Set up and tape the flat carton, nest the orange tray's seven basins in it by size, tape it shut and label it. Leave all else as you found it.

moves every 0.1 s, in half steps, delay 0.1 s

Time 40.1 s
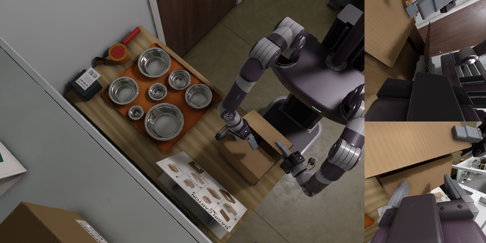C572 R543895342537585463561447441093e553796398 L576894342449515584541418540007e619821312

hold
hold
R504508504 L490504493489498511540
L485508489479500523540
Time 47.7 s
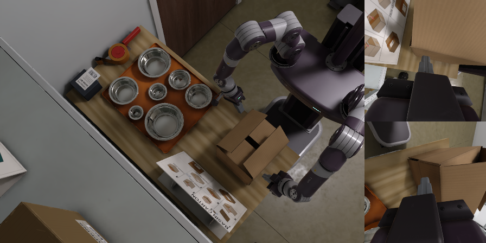C572 R538908387535585460561447441000e543796420 L564900307454580539565500576000e619804322

R441496543505508524500 L514392533507478510500
R440500541507510526500 L508398537507478510500
R438502539506510528500 L496426542506474508500
R438502539506510528500 L485458547504468508500
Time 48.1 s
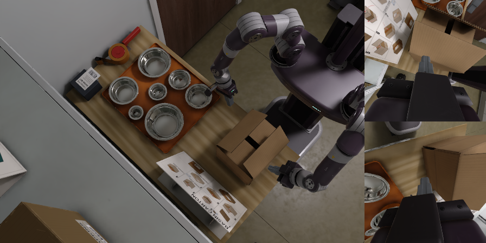C572 R525908395517591461565460435000e544794425 L565880314442575533551501586000e628789333

R438500539506510528500 L479480551502466508500
R438498541506510528500e505496510 L479488551499464510500e517484561
R438498541506510528500 L479490551499462510500
R440498541506510528500e519506517 L481490551500462508500e512492537
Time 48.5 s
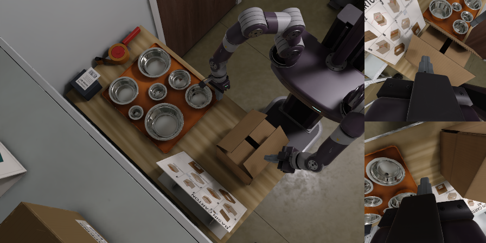C572 R512909403497593465566476429000e545793429 L560878324431570516526504596000e632784346

R440498541506510528500 L481488549500464508500
R440498541506512528500 L481490547500464508500
R440498541506512528500 L479490547500462508500
R439498543506510528500 L481490547500462508500
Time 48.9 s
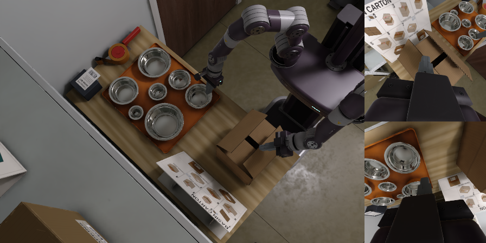C572 R500908412476592469564491424000e549796433 L555876334425566496499505600000e634782358

R443502545507508524500 L483490547500464508500
R447504543505506520500 L486490543500468508500e508506539
R447508547505506518500 L486492543500468508500e482490527
R445512551505504516500 L484494541500466508500e462484528
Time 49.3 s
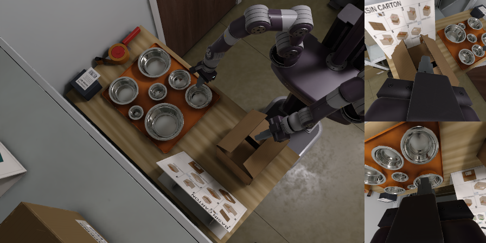C572 R489910421462589474561503421000e550802437 L551874344424562478475504597000e636784367

R441516555507504516500 L484494543500462508500e452486533
R441516557507504516500 L484490543498462508500
R441516559505504516500 L485492545498462508500
R442516561505504516500 L485490547500462508500
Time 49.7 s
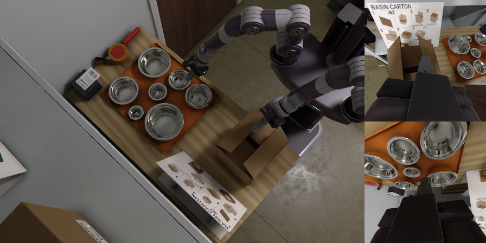C572 R476914433453585478558512420000e546810441 L547873354430557458450503587000e626782375

R442514561505504516500 L487490547500460508500
R441514559507504518500 L487492547499460510500
R453510545505504514500 L492494538500470508500
R477504525 L497496518
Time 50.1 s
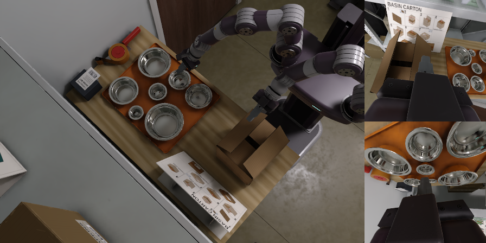C572 R465917445444581482555520419000e543819446 L544871363440554440429500571000e618785385

L502498502
L504500496500500500500
hold
hold
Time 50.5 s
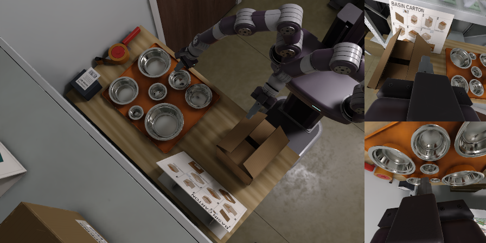C572 R464917445443580483554522419000e543820446 L544871364441553439428500570000e618785385

hold
R500498500 L502498500
R500498498
hold
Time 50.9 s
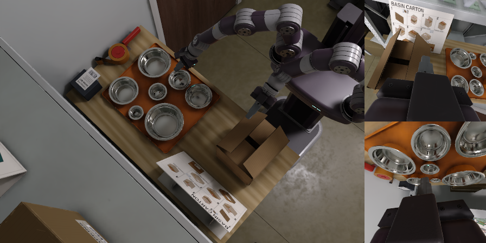C572 R464917446443580483554521419000e543820446 L544871364441553439428500570000e618785385

hold
hold
hold
B500498500
B500491500
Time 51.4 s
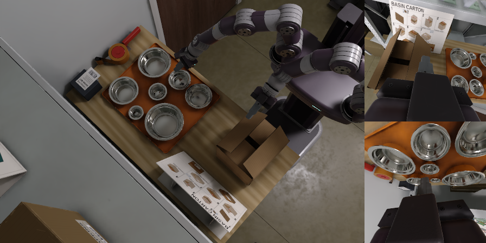C572 R463917446443580483554522419000e543820446 L544871364441553439428500570000e618785386

B500481500
B500471500
B499462500
B499454500
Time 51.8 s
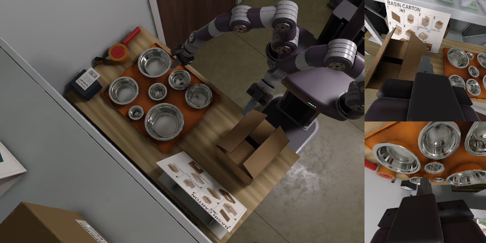C572 R456917453443580483554522419000e535820454 L536871371441553440429500570000e610785393

B499447499
B499442499
R500498500 B499439500
B500437500
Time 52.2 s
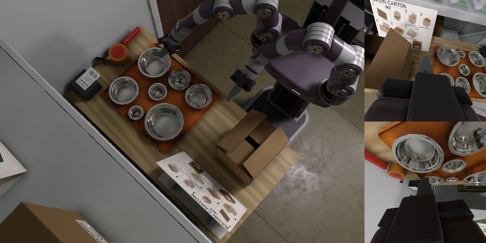C572 R439917470443580483554522419000e519820471 L519871388441553440429500570000e593785410

B500436500
B499438499
B499442499
B499447500
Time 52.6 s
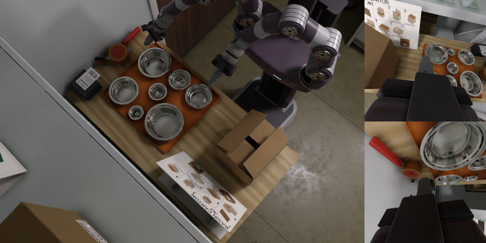C572 R420918489443580483554521419000e500820489 L501871407441553440429500570000e575785428

B499454500
B499463500
B500472500
B500481500
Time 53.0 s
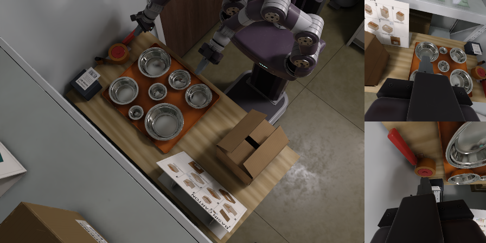C572 R409917500443580483554521419000e489820500 L489871418441553439429500570000e564785439

hold
hold
hold
hold
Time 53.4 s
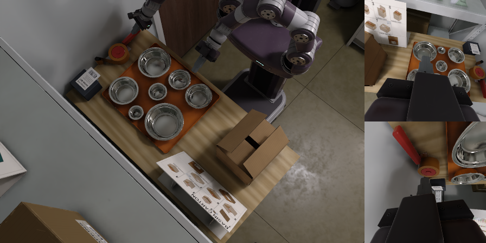C572 R408917501443580483554522419000e488820501 L489871419441553440429500570000e562785441

hold
hold
hold
hold
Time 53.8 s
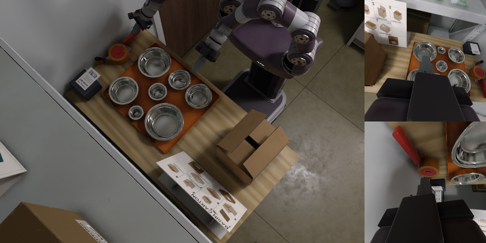C572 R408918501443580483554521419000e487820502 L488871420441553440429500570000e562785441

hold
hold
hold
R481532513499490488540 L502498500500500500540
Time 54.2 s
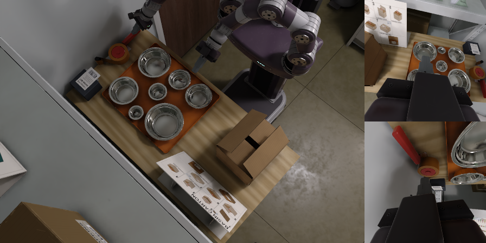C572 R408917501443580483554522419000e487820502 L488871419441553440429500570000e562785441

R460564528499480476540 L502498500500500500540
R452586535498476470540 L498500500500500500540
R454584533498476472518 L498500500500500500540
R463580522499482478500 L504498498500500500540
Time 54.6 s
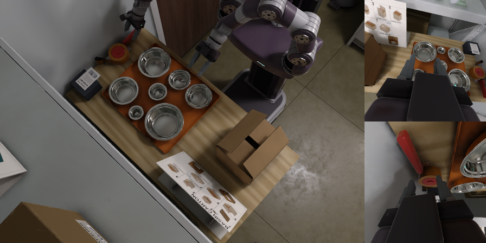C572 R398933507462589474569508428058e466831510 L488871420441553440429500570079e562785441

R471572508501488486500 L508498498500500500515
R478568493502494494500 L508498496
R483564485
R485554483
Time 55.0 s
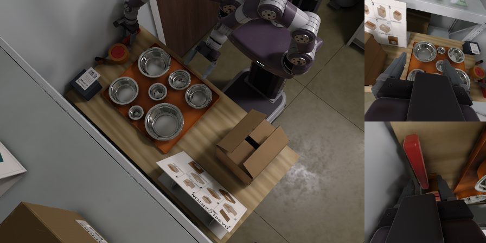C572 R393948507470592473573504432058e460849510 L488871419441553440429500570094e562785441

R487544485
R492522492
hold
hold
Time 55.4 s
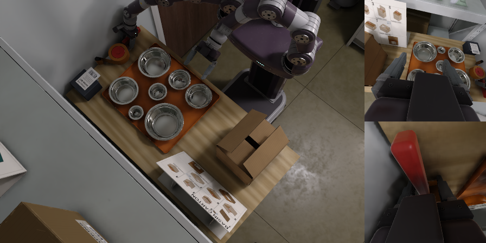C572 R391953505470591473573504432058e459856509 L488871419441553440429500570094e562785441

hold
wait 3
R500502498 L502500496
hold
hold
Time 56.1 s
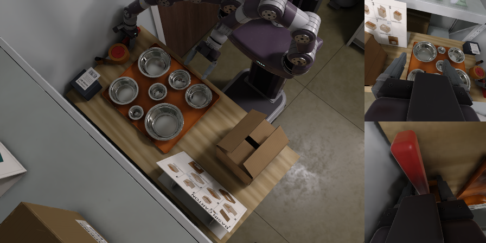C572 R391953505470591473573504432059e459856509 L488871419441553440429500570094e562785440

L502498500
hold
R500502498500500502460
R500502498500500502460
R498502500502502502460
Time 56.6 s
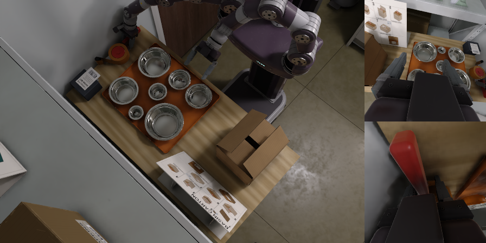C572 R391953505470591473573504432027e459856509 L489871419441553440429500570094e562785441

R500504500500500500474
hold
hold
hold
hold
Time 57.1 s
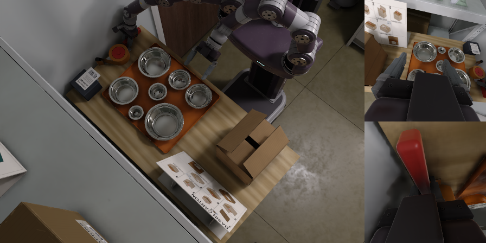C572 R390953505470591472573503432027e459856509 L488871419441553440429500570094e562785441

R504490498
R506470494
R511442489
R519420481
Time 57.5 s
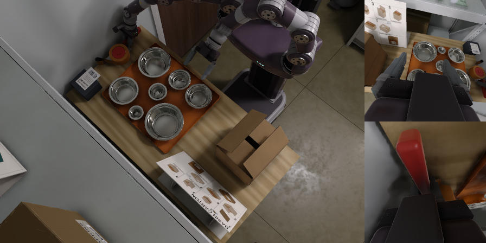C572 R391949504470592474573505432027e459849509 L488871419441554440429500570094e562785441

R528402474
R534396468498500500500
R534400464498502496500
R534410460497504490500
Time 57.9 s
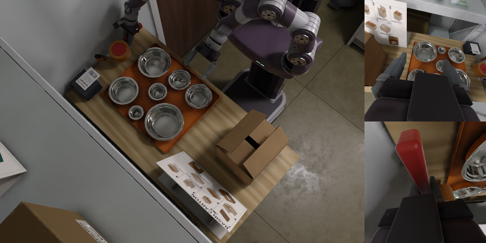C572 R397930498470592474573505431027e463828505 L488871419441553440429500570094e562785440

R533422454493508484500
R531436450491514475500
R529444446490516469500
R529446444490518465500
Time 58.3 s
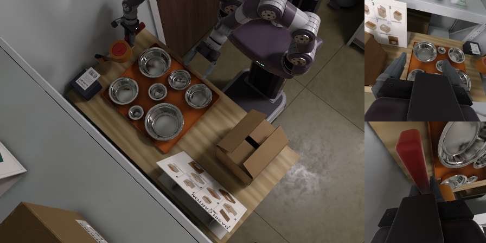C572 R404917488483595472566490426027e465816499 L488871419441553440429500570094e562785441

R529446444490518467500
R531444442490518467500
R531444442488518467500
R529444442488518467500
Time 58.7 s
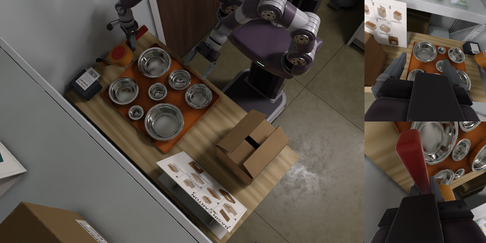C572 R410908477502595468551471419026e464812494 L488871419441553440429500570094e562785441

R529444442488518467500
R527442441490518467500
R529442442490518467500
R529444442490518469500
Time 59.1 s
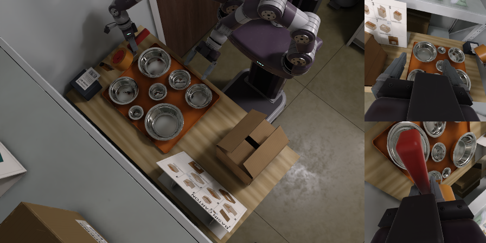C572 R415897465519590461531456416026e464811490 L488871419441553440429500570094e562785441

R529442442488518469500
R527442441488516467500
R527442441488518467500
R527442439490518467500
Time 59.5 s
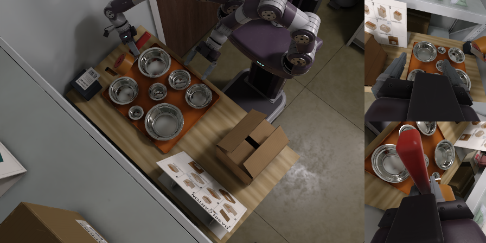C572 R421887453534580451509446416026e463811486 L488871419441553440429500570094e562785441

R527442441490518469500
R527440441490518467500
R527440439488518467500
R527440441488518467500
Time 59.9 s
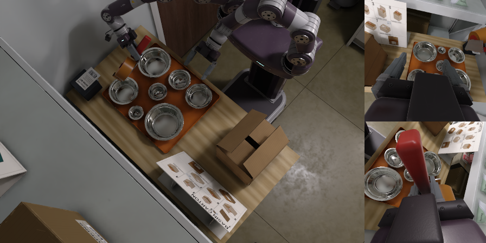C572 R426876440545568442485442420026e463811483 L488871419441553440429500570094e562785441

R527442441490518469500
R525440441490518469500
R525438441490518467500
R525440441490518467500
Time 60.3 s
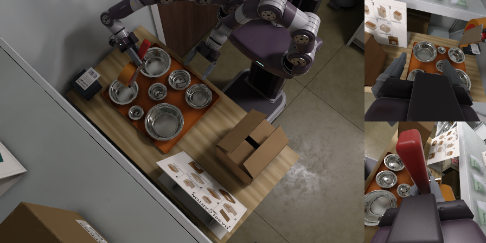C572 R431865428551553432461443427026e464810479 L488871419441553440429500570094e562785441

R525440441490518469500
R525440441490518469500
R520452457491514475500
R511472479495508488500
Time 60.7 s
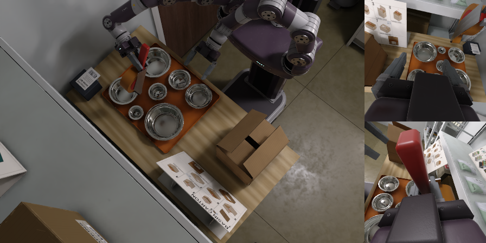C572 R435855417552537423441450436026e466807476 L488871419441553440429500570094e562785441

hold
hold
hold
R504496500496500502500
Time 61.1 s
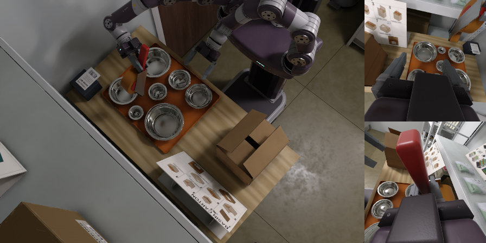C572 R435854416552536422440451437026e467807476 L488871419441553440429500570094e562785441

hold
B500505500
B499514499
B499525499
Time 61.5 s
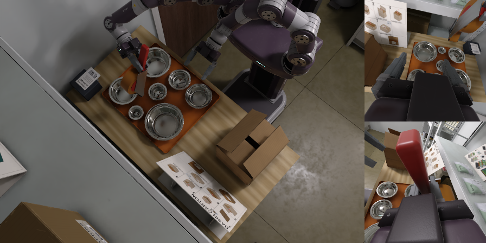C572 R436855416552535422440450438026e468807475 L489871418441554440429501570094e564785439

R512492493 B498534499
B498543499
B498552498
B498559497
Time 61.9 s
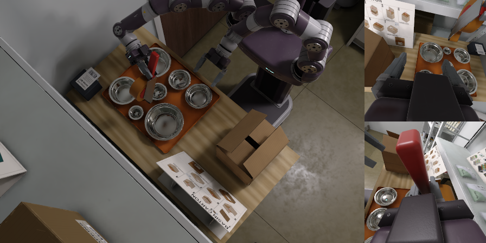C572 R450854404552535422440450438026e482806463 L503871406440553440429500571094e577785427

B497563497
B497569498
B497571498
B497572497
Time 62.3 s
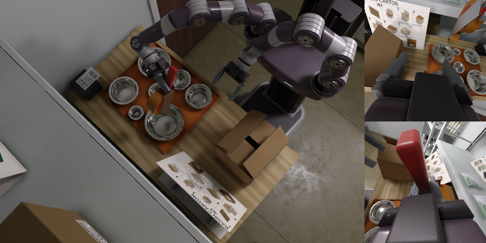C572 R470854386551535421439450438026e502807446 L523871389440553440430500571094e597785409

B496571497
B497568498
B497566498
R502496502 B497561498
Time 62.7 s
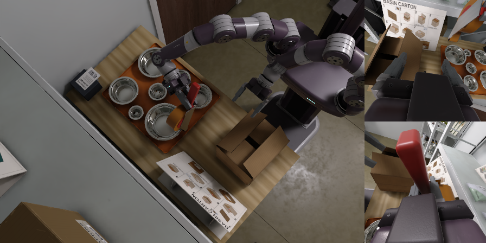C572 R491854368550535421439450439026e523807428 L544871370440553441430500572094e618785390

B497553498
B498546498
B499537498
B499527499
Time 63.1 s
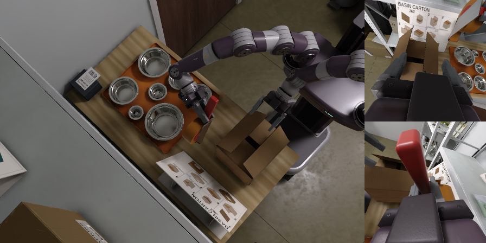C572 R506854355550535421438450439026e538807415 L559871356439553441431500572094e632785377

B499516500
hold
hold
hold
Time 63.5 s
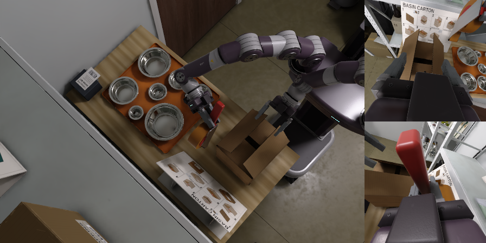C572 R508854352550535421438450439026e541807412 L561871354439553441431500572094e636785374

hold
hold
hold
hold
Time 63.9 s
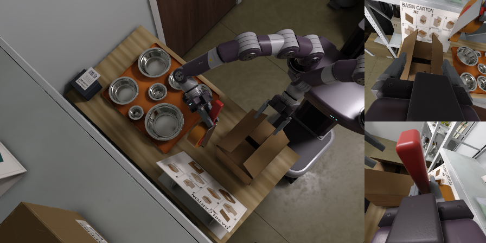C572 R508854353550535421438450439026e541807412 L561871354439553441431500572094e636785374

hold
hold
hold
R508498494500500500500 L502504496
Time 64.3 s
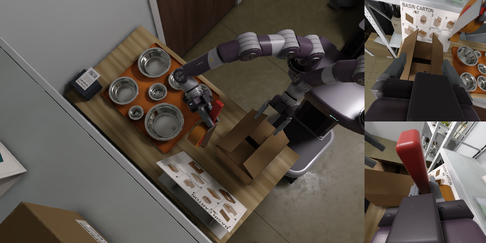C572 R508854353550535421438450439026e541807412 L561871354439553441431500572094e636785374

R524510461506500494500 L487530481
R538524424515500487500 L474560466500498502500
R546534402517500483500 L478572471
R548536401517500483500 L491570487
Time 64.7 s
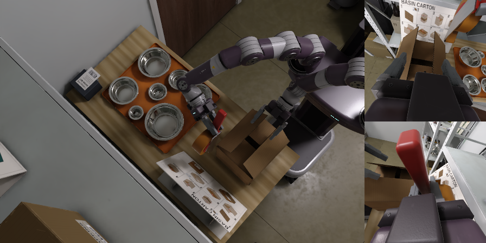C572 R514859340553537424435461435026e542809404 L556881349440553440430500571094e627793374

R549536405517500483500 L502566500
R551534409517502485500 L506566502
R551538411517502485500 L508560502
R547540417517502485500 L508552502
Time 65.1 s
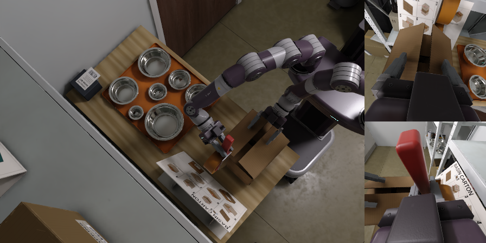C572 R524867320558540429431479431026e544815391 L556894350439552440430500571094e621802376

R529526446511500489500 L508544502
R511508479 L506538502
L506524502
hold
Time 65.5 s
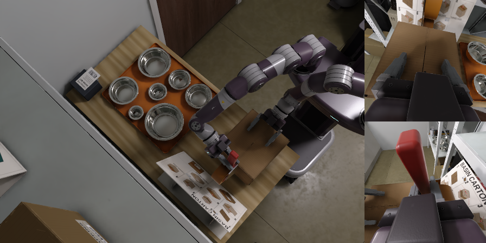C572 R527871313560540431430486430026e545819387 L556900350439552440430500571094e618807377

hold
hold
hold
hold
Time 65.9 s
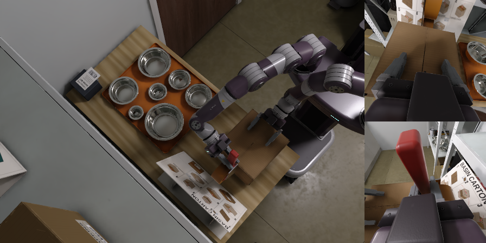C572 R527871313560540431430486430026e545820387 L556900350439551440430500571094e618807377

hold
R504496500
R504496498
hold
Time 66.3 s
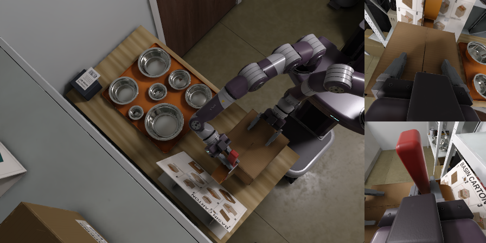C572 R527871313560540431430486430026e545819387 L557900350439551440430500571094e618807377

hold
hold
R504498498506500494500
R508498498511500491500
